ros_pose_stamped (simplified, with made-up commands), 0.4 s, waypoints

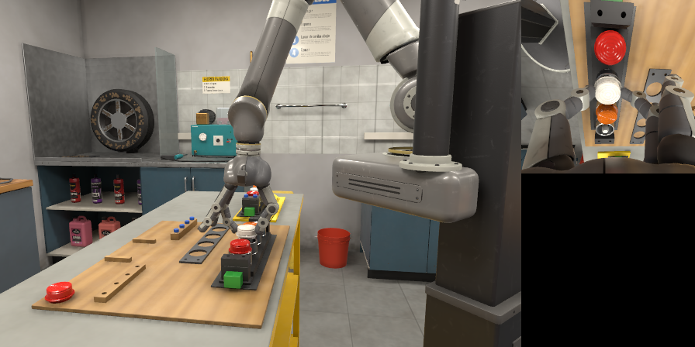R 352 251 108, 3 3 -100, 67 74 4, 39, tips 0 -33 175, 30 103 174, 0 30 177, -30 95 177. Base. Camera -387 689 369, 83 -54 -15, -55 -84 -1
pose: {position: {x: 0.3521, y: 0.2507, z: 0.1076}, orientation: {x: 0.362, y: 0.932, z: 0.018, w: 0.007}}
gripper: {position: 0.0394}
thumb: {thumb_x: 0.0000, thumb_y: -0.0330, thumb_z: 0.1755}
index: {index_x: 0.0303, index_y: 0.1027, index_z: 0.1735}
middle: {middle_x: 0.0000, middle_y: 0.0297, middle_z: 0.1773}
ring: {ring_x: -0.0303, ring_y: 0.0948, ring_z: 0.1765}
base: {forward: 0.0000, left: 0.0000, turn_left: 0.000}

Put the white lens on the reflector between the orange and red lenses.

pose: {position: {x: 0.3519, y: 0.2509, z: 0.0950}, orientation: {x: 0.362, y: 0.932, z: 0.018, w: 0.007}}
gripper: {position: 0.0250}
thumb: {thumb_x: 0.0000, thumb_y: -0.0212, thumb_z: 0.1725}
index: {index_x: 0.0303, index_y: 0.1083, index_z: 0.1694}
middle: {middle_x: 0.0000, middle_y: 0.0135, middle_z: 0.1727}
ring: {ring_x: -0.0303, ring_y: 0.0947, ring_z: 0.1766}
